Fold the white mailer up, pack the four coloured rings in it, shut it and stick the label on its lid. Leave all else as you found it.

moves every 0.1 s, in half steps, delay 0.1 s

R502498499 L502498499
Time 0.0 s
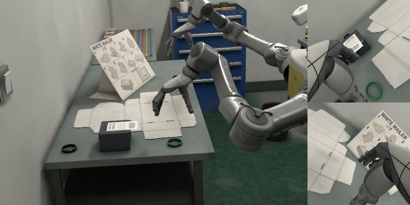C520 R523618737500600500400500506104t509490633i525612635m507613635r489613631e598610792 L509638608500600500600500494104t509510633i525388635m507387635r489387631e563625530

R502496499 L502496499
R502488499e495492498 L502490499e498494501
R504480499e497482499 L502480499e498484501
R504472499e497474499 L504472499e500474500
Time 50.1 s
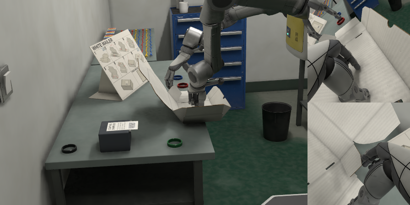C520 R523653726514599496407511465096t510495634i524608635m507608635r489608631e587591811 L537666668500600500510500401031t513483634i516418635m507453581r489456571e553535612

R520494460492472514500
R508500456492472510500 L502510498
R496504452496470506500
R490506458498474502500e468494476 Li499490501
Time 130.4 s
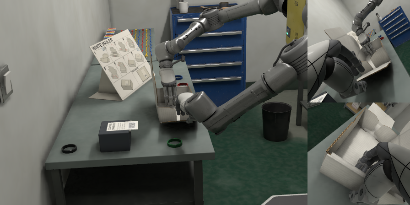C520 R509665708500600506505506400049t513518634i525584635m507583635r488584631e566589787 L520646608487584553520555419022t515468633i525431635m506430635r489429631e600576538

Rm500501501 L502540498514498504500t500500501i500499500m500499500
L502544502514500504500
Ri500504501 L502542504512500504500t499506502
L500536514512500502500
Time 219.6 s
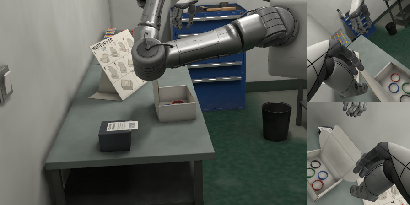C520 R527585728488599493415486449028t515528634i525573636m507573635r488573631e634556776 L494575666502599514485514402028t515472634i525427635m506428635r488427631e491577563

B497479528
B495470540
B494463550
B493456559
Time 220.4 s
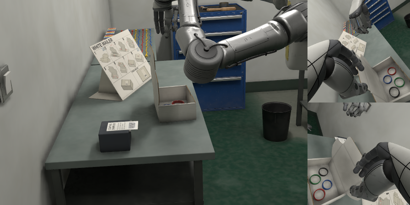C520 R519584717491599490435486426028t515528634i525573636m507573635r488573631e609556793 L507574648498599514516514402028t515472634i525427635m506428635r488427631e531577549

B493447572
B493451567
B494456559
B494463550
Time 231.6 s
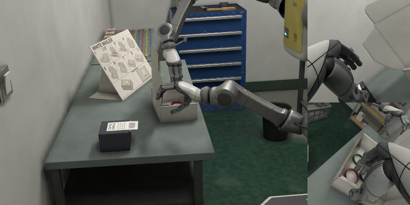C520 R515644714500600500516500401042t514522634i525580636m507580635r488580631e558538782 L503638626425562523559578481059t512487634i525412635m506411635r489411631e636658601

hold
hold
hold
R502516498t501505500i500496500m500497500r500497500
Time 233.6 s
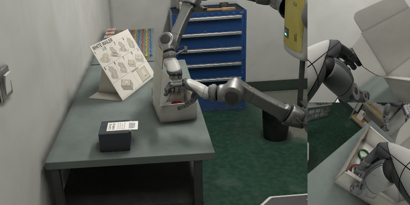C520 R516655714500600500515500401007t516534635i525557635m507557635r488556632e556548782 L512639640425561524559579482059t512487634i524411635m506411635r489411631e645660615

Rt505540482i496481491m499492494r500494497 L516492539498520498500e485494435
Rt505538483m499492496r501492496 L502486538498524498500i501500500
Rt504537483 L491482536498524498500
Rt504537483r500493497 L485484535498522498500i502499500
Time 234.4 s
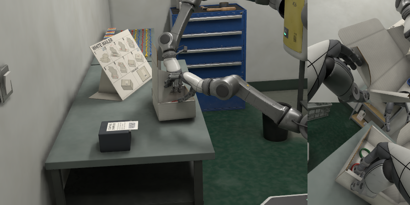C520 R516655714501600500516500401004t516536634i525556635m506556634r488555632e556548782 L513636648434564540554577465059t512487634i526412635m506411635r489411631e635654589

Rt504537483r501493497 L507498426i500498500
Rt504537483 L500496454i499499500
Rt504537483 Li499500500
Rt504537483
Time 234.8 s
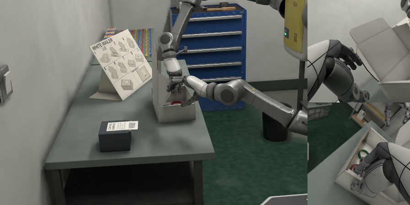C520 R516655714501600500515500401004t516536634i526556635m506556634r489555632e556548782 L514635638435564541554577465060t512487634i526411635m506411635r489411631e637651579

Rt504537483
Rt504537483r500492496 L502500500
Rt504537483
R502500500t504537483m500494497
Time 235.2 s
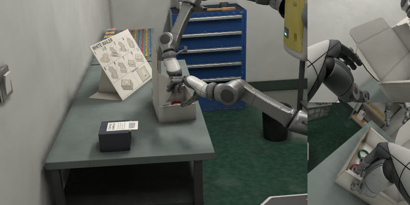C520 R516655714500600500515500401004t516536634i526556635m506556634r489555632e556548782 L514636638435564540554577465060t512487634i525411635m506411635r489411631e637651579

R502500502t504537483
Rt504537483i494480490 L502498500
Rt503537483
Rt503537483
Rt503537483m500495497
Rt503537483 L488482494500498496500t501496500i500504500m500503500r500504500
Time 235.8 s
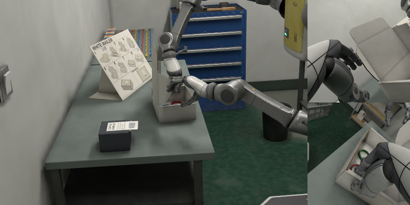C520 R516655714501600500516500401004t516536634i524556635m506556634r488555632e556548782 L514636638435564540554577465060t512487634i525411635m506411635r489411631e637651579

Rt503537483 L461454480502494490500t501493500i500507500m500507500r500507500
Rt503536483 L445432476505488484500t502490500i500510500m500510500r500510500
Rt503536483 L443422480505486478500t502489500i500511500m500511500r500510500
Rt503536484m499495498 L450418492505484474500t500498500i500504500m500503500r500505500
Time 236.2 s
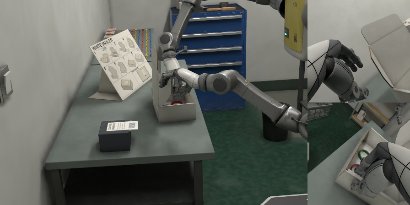C520 R516655714501600500516500401004t516536634i524556635m507557634r488555632e556548782 L503623634440570538565571472040t514477634i525421635m506421635r489421631e622648580

Rt503536484 L460416504505482474500t500492498i499505499m500502499r500505500
Rt503536484 L469416515505482474500t500501500i500501500m500501500r500501500
Rt502536483r501491496 L479416523505482472500t500498500i500504500m500504500r500503500
Rt502536483 L487418529503482472500t500499501
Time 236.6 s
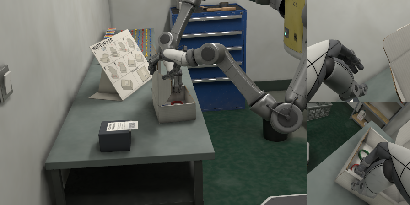C520 R516655714501600500516500401004t516536634i524556635m506557634r488555632e556548782 L497608636449579535579558483033t515474633i525425635m506423635r489425631e605643586

Rt502536483 L490420538503482472500m500503500
Rt502536483 L494424546505482472500t501491498i499505499
Rt502536484 L496432554505482472500t502477493i499513496m500506498
Rt502536484 L499448566505482472500t500499500i500500501m500500501
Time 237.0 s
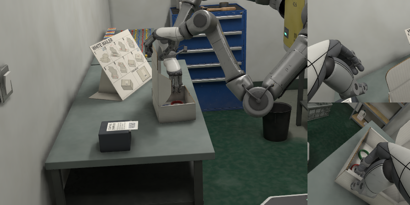C520 R516655714501600500516500401004t516537634i524556635m506557634r489555632e556548782 L495590646465588532593538498017t516464632i524433634m506428634r489427631e578626599

Rt502536484r500491495 L503468580505482472500t500494499i500503500m500503500e437442565
Rt502536484i496479489 L506490588503484476500t498513504i501492502m500498501e454450548
R502500500500502502500t502536484 L508512588503488480500e469462529
R502500498t501536484 L507520566503492486500i500495501e483478519
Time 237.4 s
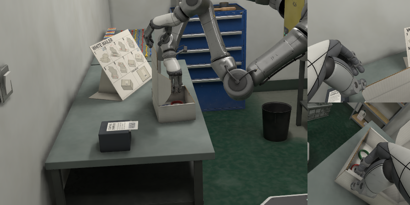C520 R516655714500600500515500401004t516536634i525556635m506557634r489555632e556548782 L496588665478592531597520511023t516468634i525429635m506428635r489427631e567616610

Rt501536484r500492496 L505510530m500499500e494492510
Rt501536484m500496498
Rt501536484
Rt501536483
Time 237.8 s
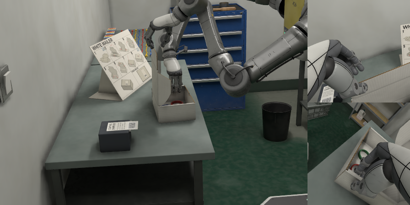C520 R516655714500600500515500401004t516536634i525556635m506557634r489555631e556548782 L496589669480593532598517513027t515471634i525427636m506428635r489427631e566615611

Rt501536483
Rt501536483 L502502500t500498500i500502500m500501500r500502500
Rt501536483 L498512504t501494500i500505500m500504500r500505500
Rt501536484 L496524508i500505500r500505500
Rt501536484 L494528508500502500500t501495500i500506500m500505500r500505500
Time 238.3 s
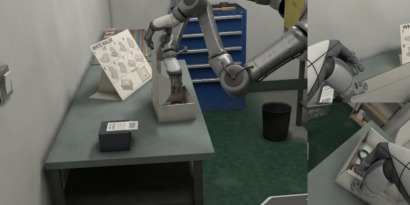C520 R516655714500600500515500401004t516536634i525556635m506557634r489555632e557548783 L496591670480593532598517512024t515469634i525429636m506429635r489429631e567615612

Rt501536484 L494530508t501496500i500506500m500505500r500505500
Rt501536484r500491495 L496530510t501496500i500506500m500505500r500505500e506508488
Rt501536484 L498528508t501496500i500506500m500505500r500505500e505506486
Rt500536484 L498516504t501496500i500506500m500505500r500505500e504506494
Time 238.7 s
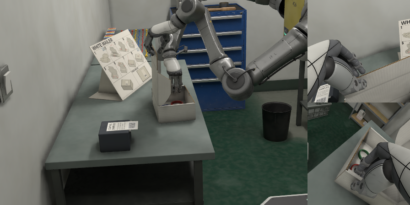C520 R516655714500600500515500401004t516536634i525556635m506557634r489555631e557548783 L494598673480593531598517511009t516462634i525438636m506436635r489436631e569618610

Rt500536484m500497499r500492496 Lt501496500i500506500m500505500r500505500e502502498
Rt500536484 Lt501496500i500505499m500505500r500506500
Rt500536484 L504498498t500498500i500502499m500505500r500505500
Rt500536484 Lt500497499i499504499m500500499r500505500
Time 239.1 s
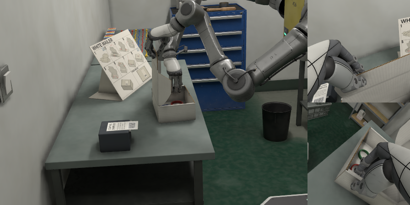C520 R516655714500600500515500401004t516536634i525556635m506557635r488555631e557548783 L493600673480593532598517511001t517459635i525442636m506441635r489442632e569619610

Rt500536484 L504498498500500502500t501490497i499507498m500500499r500505500
Rt500536484 L514500499499500516500t502484494i498511496m500502498r500503499
Rt500536484 L524504501497500528500t502482493r500505498
Rt500536484 L528506501497500534500t502482493i497511496m500504499
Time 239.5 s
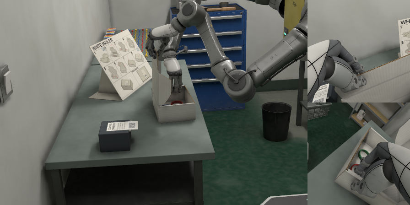C520 R516655714500600500515500401004t516536634i525556635m506557635r488555631e557548782 L494600673476592531597522511000t517459634i525444636m506443634r489445633e571620609

Rt500536484 L524510501497500534500t502483494m500503499
Rt500536484 L522512501497500534500t501483494i497512495
Rt499536484 L520516501497500534500t501484494i497513495
Rt499536484 L518518499497500534500t501484494
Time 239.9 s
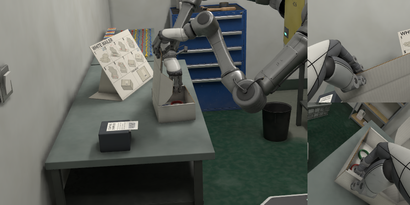C520 R516655714500600500515500401004t516536634i525556635m506557635r488555631e556548782 L499601674450582529587549510000t517457634i525443636m507443635r489445632e581631604

Rt499536484r501491495 L516522499497500534500t501484494e547536474
Rt499536484 L514526499497500534500t501485495i498515494e547534476
Rt499536484i495479489 L512528498497500534500t501486495m499504498r500506497e551536480
Rt499536484 L510532498495498534500t501485494i497514494r500505498e553536484
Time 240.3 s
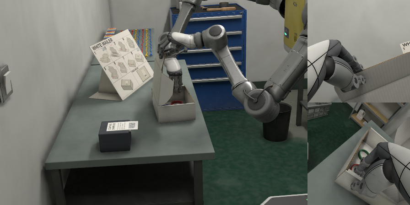C520 R516655714500600500515500401004t516536634i525556635m506557635r488555631e556548782 L502602674433569527573568509000t518456633i525441637m507442635r489444633e588637600

Rt499536484 L508536500495498534500t501485494e555534488
Rt499536484r501492496 L508542498495500534500t501486495e557534488
Rt499536484 L508548498497500532500t501487495e556532490
Rt499536484 L506550498497500532500t501487495e550526492
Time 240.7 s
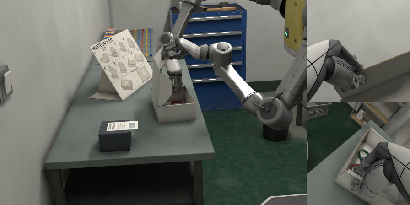C520 R516655714500600500515500401004t516536634i525556635m506557635r489555631e556549782 L505606674417550524552585506000t518454633i525441637m506441635r488442633e599644597

Rt499536484 L504548498497500534500t501485495i498513496e538516490
Rt499536484 L500550498497500534500t502484494i498512496m500505498
Rt498536484 L494550498497500532500t502483493i498511496
Rt498536484m500498499 L488548498497502532500t502482493i498509496m500504498
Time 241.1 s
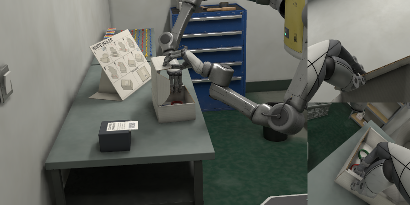C520 R516655714500600500515500401004t516536634i525556635m506557635r489555631e556548782 L505614674406527522529596504000t517458634i525444636m506441635r488441634e608647595

Rt498536484 L486540495497502528500t502482493i499508497
Rt498536484 L494518498500502502500t502481493
Rt498536484 L504492498503502476500
Rt498536484 L510476500505502466500
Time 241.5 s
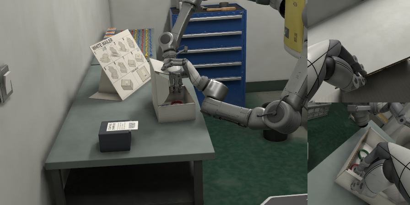C520 R516655714500600500515500401004t516536634i525556635m506557635r489555631e556548782 L503619674403510522511599501002t517459634i526443636m506439636r488438634e603644591

Rt498536484 L508470498505502464500
Rt498536484 L504468498505502466500
Rt498536484i495478488 L500466498505500468500
Rt498535484 L494466498505500468500t503481492i497509496
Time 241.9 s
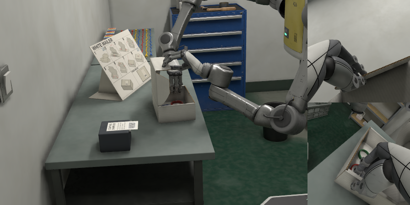C520 R516655714500600500515500401004t516536634i525556635m506557635r489555631e556548782 L505612674409535523537593504000t517458634i526443636m506441635r488441634e610650600

Rt498535484 L492468498505500468500
Rt498535484 L490470498505500468500
Rt498535484 L490474498505498470500
Rt498535484 L496484498503498480500
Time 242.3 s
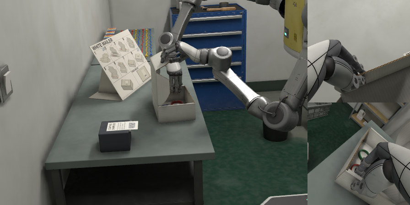C520 R516655714500600500515500401004t516536634i523556635m506557635r489555631e556548782 L503607674419552525555583506000t517456634i525442636m506441635r488442634e604647603

Rt498535484
Rt498535484 L502496498500500500500
Rt498535484
Rt498535484 Lt503483494i498511496m500504499
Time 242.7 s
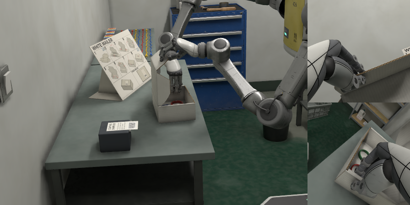C520 R516655714500600500515500401004t516536634i523556635m506557635r489555631e556548782 L503606674423559525562578507000t518456633i525442636m506441635r488442634e600645604

Rt497527489i498483492m500499500r500494497 Lt502488496i498509497m500503499r501506498
R500498500t499510498i499494498r500498499 Lt501496499i499503499m500501500r500502499
R500496500t500499500i501500500m500501500r500501500 L504498498t500500499i500499500m500499500r500499500
Ri503500500 Lt500500499
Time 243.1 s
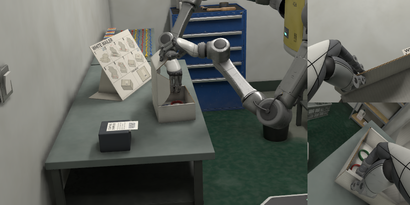C520 R516655714500600500515500401005t516536634i520556635m506557635r489556631e556548782 L503605674423559526562578507000t517457634i525442636m506441635r489442634e600645604

R502494498i501501499r500501500 L506498498t500501500i500499500m500499500r500499500
R502492498t500500499m500501500 L506496496m500499500r500499500
R502488498t500498500i500503500m500503500r500503500 L508494496t500503500i499497499m500497499r500497499
R504462502500504500500t499495499i500509500m500508500r500508500 L520484493t499507500i499493499m500493499r500493499e496496492
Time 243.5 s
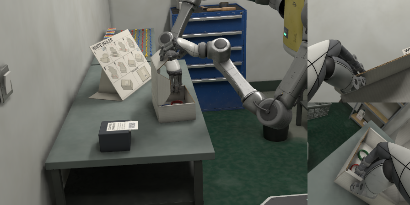C520 R515654714500600500515500401009t516533634i523558635m506558635r489557632e557548783 L503605674423559525562578507002t517459634i525440637m506440636r488440634e600646604

R506434504498508500500t499492499i501512500m500511500r500512500 L532476489t498510500i500489499m500490500r500491499
R514414505490510500500t499492500i501513501m500513501r500513500e534470545 L539470486t498512501i500488500m500489501r500491499
R522406507482514499500t499492500i501512500m500512500r499514500e549480566 L535466487t498512501i500489500m500489501r500490499
R519410519474518501500t499492500i501511500m500512500r499512500e559484572 L510442496498510500500t498512500i500489500m500489500r500489499
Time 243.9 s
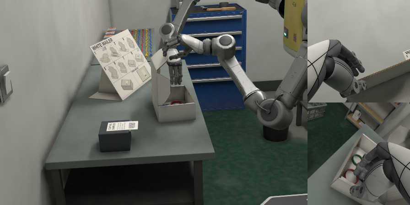C520 R517639715500600495508495400031t514525634i524572635m506572635r489571631e565539792 L510600671423559526562578507026t515470634i525428636m506428635r488430632e600645602

R513422531470518501500t498490500i501511500m500511500r500512500e563500575 L482420499496520500500t498512500i500489500m500489500r500488499
R502438542470518501500t498489500i500511500m500511500r500512500 L463426480494526500500t498512500i500489500m500489500r500487500
R492452548470520501500t499493500i500508500 L454450456494532500500t499508500i500492500m500492500r500490500
R482460545470520501500t500498500 L457486436496536500500
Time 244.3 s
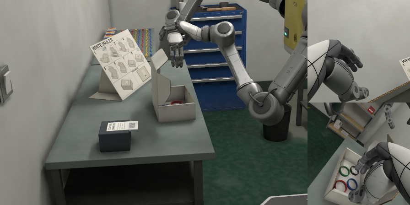C520 R518623722496597474495474404056t513514634i525586635m506586635r489587632e579541808 L505586670428560535563578494054t513485634i525414636m506414636r488415631e588632589

R476466543470520501500 L461516424496536500500
R469468535468520501500m500501500 L469538425496536500500
R459470524468520501500 L477554433496536500500
R452474510470520501500 L484568447496536500500
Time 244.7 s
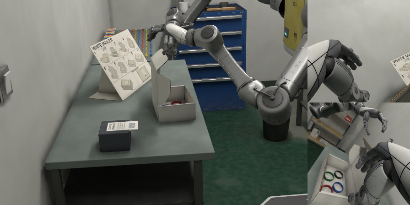C520 R513616729491589456483455412059t512513634i525589635m506588635r489589632e586546815 L498589657439562549560577477059t512487634i525412636m506411635r488411631e592623568

R446478494470520503500 L494580460496534500500
R443486476470520503500 L503590474496532500500
R442496460470520501500 L509590486496528500500
R440514446470520501500 L506558492498516498500
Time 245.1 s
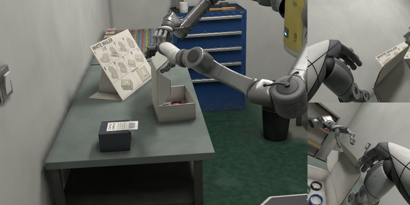C520 R499610727482576437470435430059t512513634i525589635m506589635r489589632e583559814 L497609650455564562550576458059t512487634i525412636m506411635r488411631e597606550

R446528440474520503500e465590469 L504520496
R468522461484514503500
R493508486
hold
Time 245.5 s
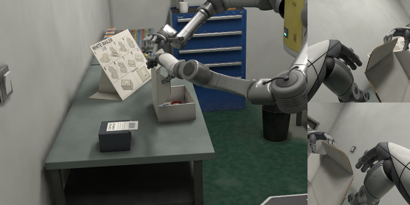C520 R489614717475565429464425444059t512513634i525589635m506589635r489589632e579570810 L497614649458565564548575455059t512487634i525412636m506411635r488411631e596605549

hold
R503502482 L499502516
R503506464 L497504534
R510508460 L500506540500500502500
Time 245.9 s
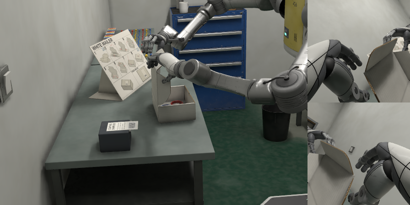C520 R490614715474565428464425445059t512513634i525589635m506589635r489589632e579572810 L497614650458565563548575455059t512487634i525412636m506411635r488411631e596605550

R517506467 L509508536
R523508477498500502500 L517508527500500502500
R521508485498500504500 L517510517500500502500t500499500
R512506492 L512506508t500499500
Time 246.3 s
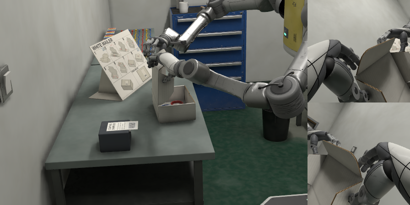C520 R492616709474565428464425445060t512513634i525589635m506589635r489589632e579576809 L498616658457565563548575455060t512488634i525412636m506411635r488411631e595612555

R504504496 L504504504t500499500
hold
hold
R522506499500500508500 L524506503500500510500t500498500
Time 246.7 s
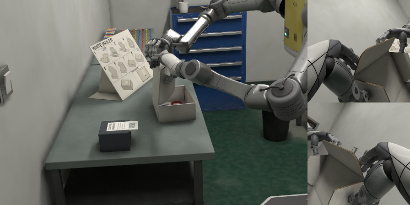C520 R493617708473564428465424445060t512513634i525589635m506589635r489589632e579578809 L499617659457565563547576455060t512488634i525412636m506411635r488411631e595613556

R544512500497500516500 L544512504499500518500
R554514502497500520500 L554514506499500518500
R554516504497500520500 L552516506499500518500
R550522504495500518500 L548520506499500520500
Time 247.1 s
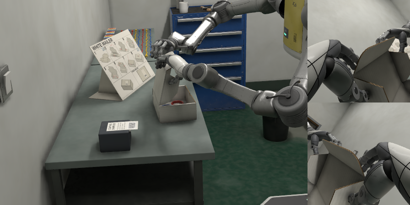C520 R500619708467561428472421445060t512512634i525589635m506589635r489589632e586584813 L506619660451561562540579454059t512487634i525412636m506411635r488411631e602621557

R546526504495500518500t500502500e532536509 L546524506499500520500
R544528504497500518500e530532507 L546530504499500518500
R544530504497500518500e532536505 L542528502499500518500
R544536508497498514500t500502501i500498501e528532503 L526508489499500514500
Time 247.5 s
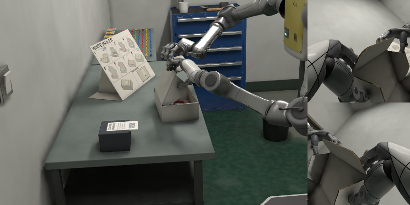C520 R510624710459554427484417447061t512512634i525590635m506589635r489589632e595593816 L515624661443554561528583452060t512487634i525410636m506411635r488411631e614632560

R544540512498498508500i500497501 L507484476500500508500
R541542514500500504500i500495500 L487464475498496492500t500499500
R536540511500500502500t500507499i500495500m500498500r500497500 L475450487495492476500t500501500
R522526509t500508499r500496500 L468450501495488468500
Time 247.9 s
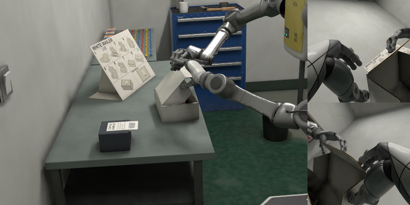C520 R520632713455550426491415448061t512514635i525593636m506589635r489589632e604599818 L516620657441555559528583452059t513486634i525411636m506411635r488411631e614628556

R510512504t500506499 L466458511495488468500e430452495
Rt500505500i499493500m500498500r500497500 L469466521495488468500e428452503
Rt500504500m500498500 L473470527495488468500e429458515
Rt500504500r500498500 L483478533495488470500e433468525
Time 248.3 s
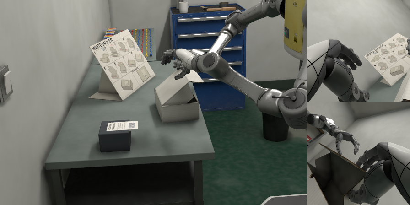C520 R521635713455550426491415448055t513519634i526594636m506587635r489585632e604600818 L509612660452570552552571453059t512487634i525411636m506411635r488411631e599618557

Rt500504499 L490486540495488470500e437474531
Rt500503499 L500494544495488468500e440480540
Rt500501500i499494500 L510498546493488468500
Rt499499500i499495500 L522504549493488470500
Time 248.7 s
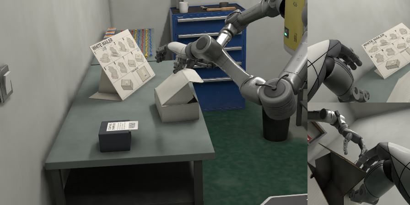C520 R521635713455550426491415448053t514520634i525593636m506586635r489584632e604600818 L508611668466582546572554456059t512487634i525411636m506411635r488411631e586614565

Rt499498500 L528510549495488470500
Ri499496500m500501500 L534516545495488470500
Rt499498500 L540522540495490468500
L541524534495490468500
